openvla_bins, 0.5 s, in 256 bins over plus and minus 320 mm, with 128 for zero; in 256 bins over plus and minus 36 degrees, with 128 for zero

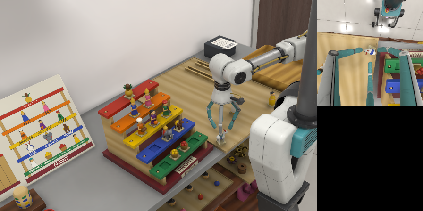R 255 96 1471, 9 81 57, -95 24 -19, 55, tips 0 -34 199, 29 17 199, -29 17 199. Base. Camera 1028, -9 -81 -57

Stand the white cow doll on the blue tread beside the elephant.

129 138 135 127 128 128 80 128 128 128 128 128 128 128 128 128 128 128 128
